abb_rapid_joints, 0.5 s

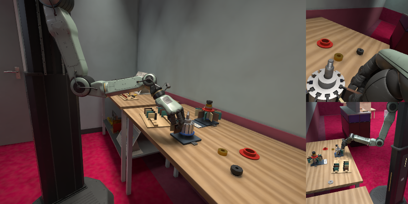R joints -44 9 95 -28 -67 67, 555 362 89, 16 30 -94, 96 -25 8, 0, tips 20 46 148, 31 65 150, 9 65 150, -13 52 68. Torso joints 768. Base. Camera 923 -235 372, -66 71 -24, 73 69 6
MoveAbsJ [-44.1,8.9,94.6,-27.9,-67.3,67.0], vmax, fine, tool0;
g_MoveTo 0.1;
Set_thumb [19.9,45.6,148.2];
Set_index [31.1,64.5,150.0];
Set_middle [8.9,65.0,149.7];
Set_ring [-13.4,52.1,67.7];
Set_torso [767.8];
Set_base [0.0,0.0,0.0];

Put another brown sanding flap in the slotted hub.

MoveAbsJ [-50.8,11.6,90.1,-38.7,-77.6,86.4], vmax, fine, tool0;
g_MoveTo 0.0;
Set_thumb [21.6,59.1,144.1];
Set_index [28.6,56.9,147.2];
Set_middle [8.0,58.2,146.5];
Set_ring [-13.4,52.2,67.7];
Set_base [-0.2,0.0,0.0];
